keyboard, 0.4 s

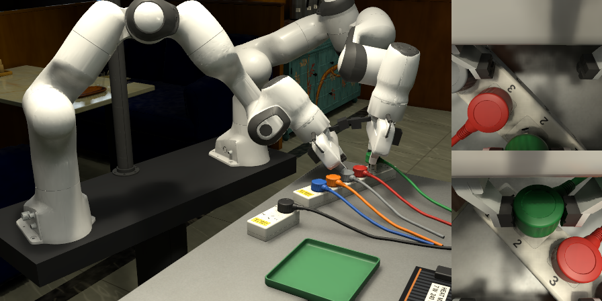R 294 538 1380, 64 76 -9, -14 1 -99, 80. L 364 511 1362, -21 98 3, 14 0 99, 36. Camera 588, -1 34 94, 100 2 0

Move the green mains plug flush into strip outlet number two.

L> d2 f5 x10
